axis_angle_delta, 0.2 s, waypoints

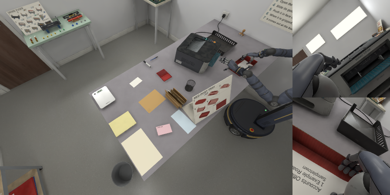R 516 -85 42, 5 12 -99, 99 -11 4, 52, tips 15 13 124, 21 80 125, 4 80 125, -13 80 121, -28 83 110. L 633 272 167, 71 -5 -70, -70 5 -72, 96, tips 15 13 123, 21 -106 124, 4 -106 126, -12 -107 122, -28 -104 102. Base. Camera 475 1381 1084, 38 -30 -87, -67 -74 -4

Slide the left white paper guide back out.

right position: -0.2 0.0 1.5; rotation: 0.70 0.00 -0.71 0.1; gripper: 5.2; thumb: 0.0 0.0 0.0; little: 0.0 0.0 0.0
left position: 0.0 0.0 0.0; index: 0.0 0.0 -0.1; middle: 0.0 0.0 0.0; little: 0.0 0.0 0.0
base: 0.0 0.0 0.0
